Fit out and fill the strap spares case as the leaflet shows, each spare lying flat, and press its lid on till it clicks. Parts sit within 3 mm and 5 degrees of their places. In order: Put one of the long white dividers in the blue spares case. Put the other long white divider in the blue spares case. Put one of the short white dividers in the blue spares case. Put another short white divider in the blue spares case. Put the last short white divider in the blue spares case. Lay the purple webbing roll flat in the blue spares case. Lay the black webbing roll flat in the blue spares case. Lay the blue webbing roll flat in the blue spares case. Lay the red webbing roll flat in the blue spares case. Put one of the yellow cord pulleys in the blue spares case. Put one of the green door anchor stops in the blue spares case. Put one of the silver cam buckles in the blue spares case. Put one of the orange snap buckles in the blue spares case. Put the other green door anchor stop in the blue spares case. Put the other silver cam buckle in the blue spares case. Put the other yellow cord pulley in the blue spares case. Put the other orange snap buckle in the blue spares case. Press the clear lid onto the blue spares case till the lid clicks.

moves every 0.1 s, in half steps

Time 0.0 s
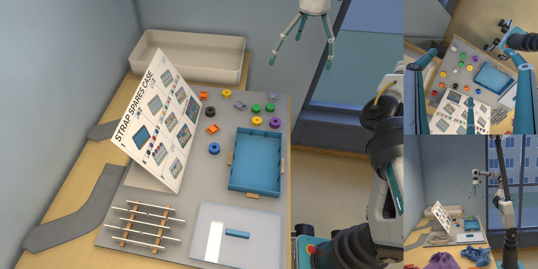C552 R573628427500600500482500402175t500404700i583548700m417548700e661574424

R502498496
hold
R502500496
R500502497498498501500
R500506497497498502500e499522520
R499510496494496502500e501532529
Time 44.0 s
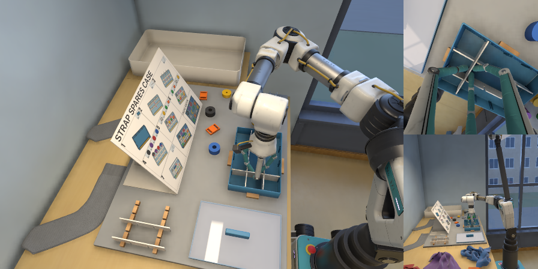C552 R538694358499600497521503598012t500485699i510506699m491506699e568630443

Ri503501501m494501501
R503492498i504501501m494501501
R503472498m494501501
R497454495i504501501m494501501
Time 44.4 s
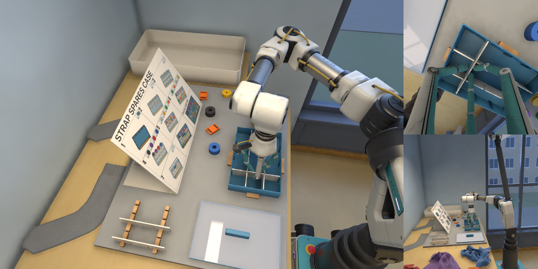C552 R539692358499600497521503598016t500486699i512507699m488507699e568629443

R475444486i501501501m496501501
R450450474m501500500
R418462460502500499500i499500500m502500500
R397476448503500500500
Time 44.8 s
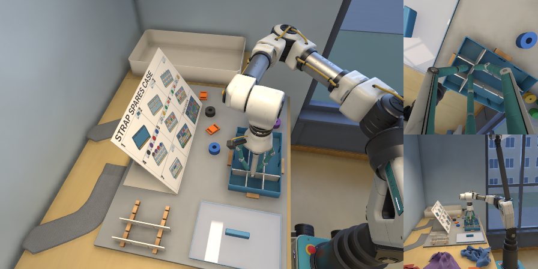C552 R532685355500600497521503598018t500486699i514508700m486508700e563626439

R384484442m502500500e419486430
R379488439503500500500e421486426
R377490440503500500500
R375492441
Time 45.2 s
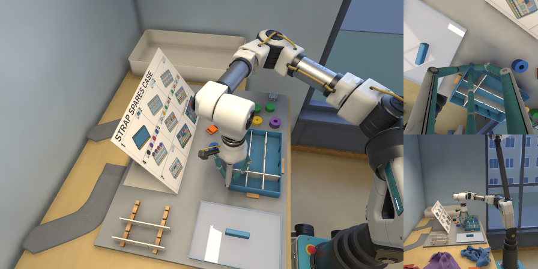C552 R513683347501600499521501598017t500486699i513508700m487508700e549623427

R375494441504500502500
R375496441
R376496438
R377500440
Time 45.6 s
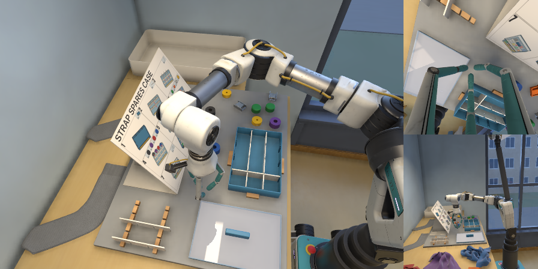C552 R493682338501600500521500598017t500486699i513508700m487508700e538622413

R377502440
R377504440
R375504441
R377506442
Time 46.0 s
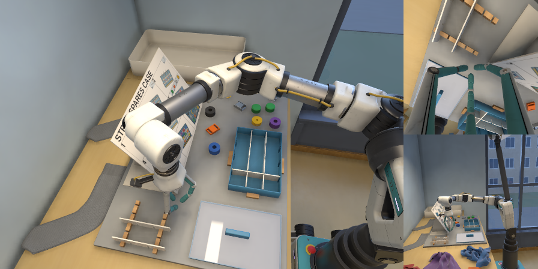C552 R473683329501600500521499598017t500486699i513508700m487508700e529622396

R382506443500498503500
R393506448
R414508458
R439508469
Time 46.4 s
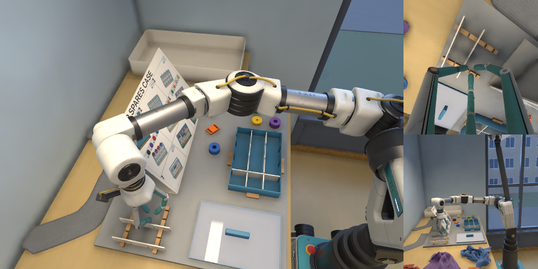C552 R455684320501600500520500598017t500486699i513508700m487508700e524622376

hold
R487502492
hold
hold
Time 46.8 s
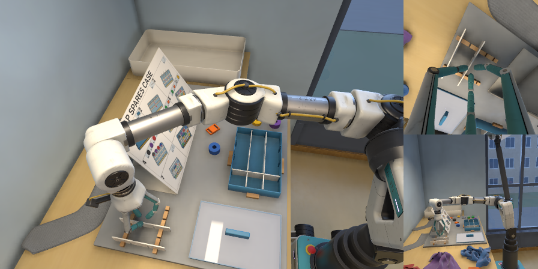C552 R451685319500600500520500598017t500486699i513508700m487508700e523622371

hold
R502510496
R502522496
R502532496
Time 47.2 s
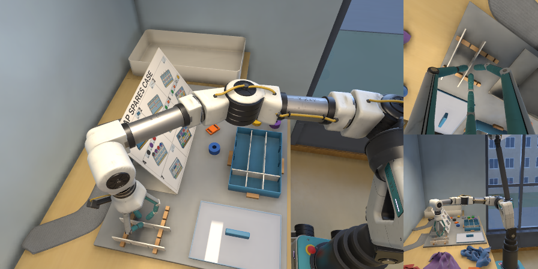C552 R451687318500600500520500598017t500486699i513508700m487508700e523623371

R502534496
R503534498
R503530498
R502522499
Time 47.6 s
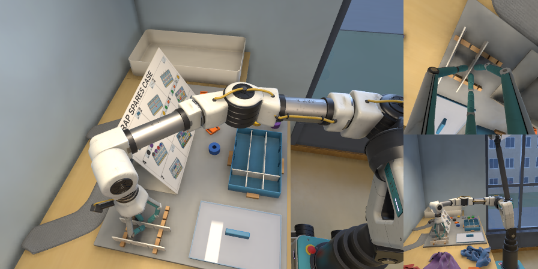C552 R451693318500600500520500598017t500486699i513508700m487508700e523626371

hold
hold
Rt500501501i497498500m502498500
Rt500503501i495497500m504497500
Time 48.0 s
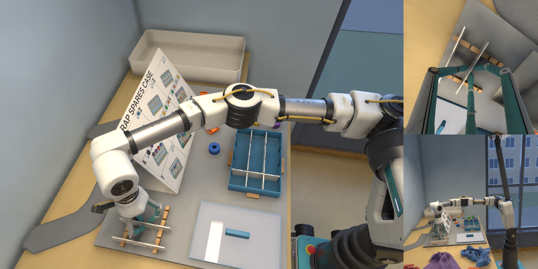C552 R451694318500600500520500598014t500486700i512507700m488507700e523627371

Rt500504500i495497500m504497500
Rt500506500i495497500m505497500
Rt500506500i495497500m505497500
Rt500501500i495497500m505497500
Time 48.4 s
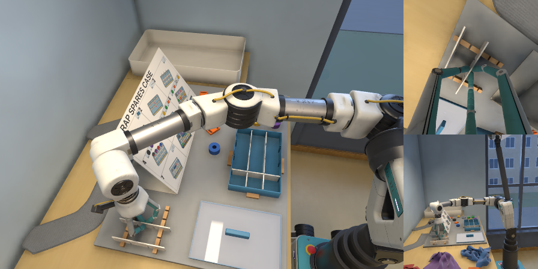C552 R451694318500600500520500598003t500491700i506504700m493504700e523627371

Rt500502499i498498499m502499499
Rt500509497i492494496m508495496
Rt500515494i485490492m515491492
Rt500519492i480487489m520487489
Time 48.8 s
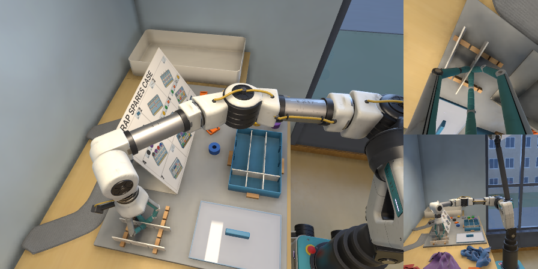C552 R451694318500600500520500598000t500493699i504504699m495504699e523627371

R503494498
R503478498t500516494m518487491
R503458498
R502440499
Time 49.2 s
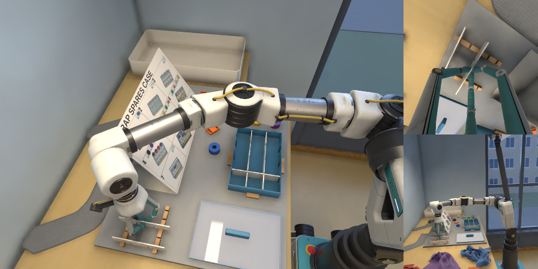C552 R451691318500600500520500598000t500493699i504504699m496504699e523626371

R504432499
R517436503
R536444509
R567458522
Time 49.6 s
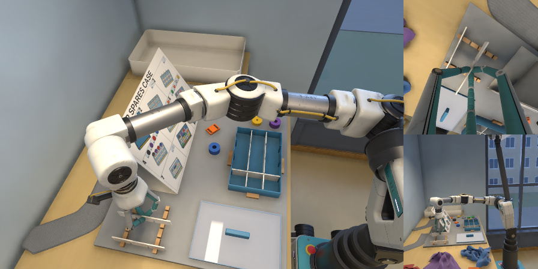C552 R454681319500600500520500598000t500493699i504504699m496504699e524621373

R595470534i482486491m518486491
R616480543
R627484548
R630488553
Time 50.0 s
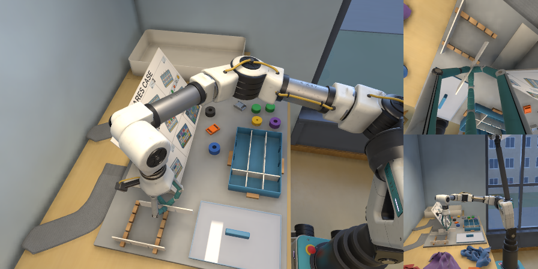C552 R471678326499600500520500598000t500493699i504503699m496503699e528619391

R632492559
R629496566
R624498572e560504610
R622502576
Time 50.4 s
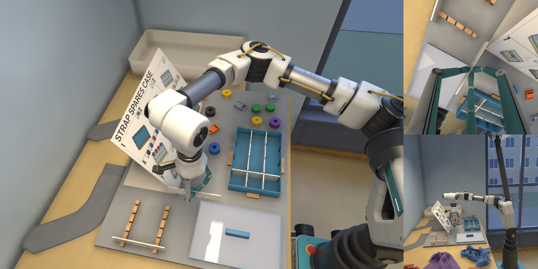C552 R490678337499600500520500598000t500493699i504503699m496503699e536620409

R618502578
R617504579i482485490m517486491
R617504579
R618504581
